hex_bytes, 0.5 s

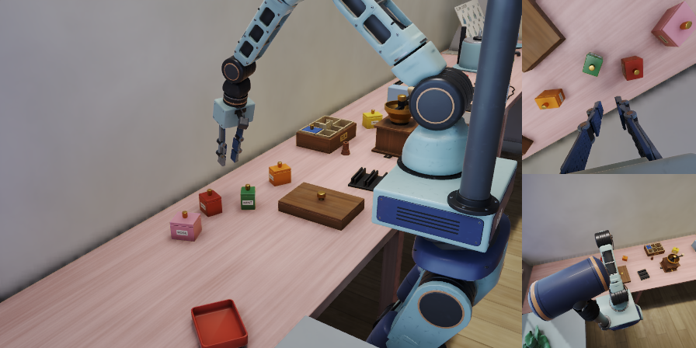R -110 595 1374, -16 96 23, -82 0 -57, 30. Base. Camera 1504, -1 43 90, 100 3 0

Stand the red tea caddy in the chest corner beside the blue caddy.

9B2BDA8AB8328778ADC84800800800
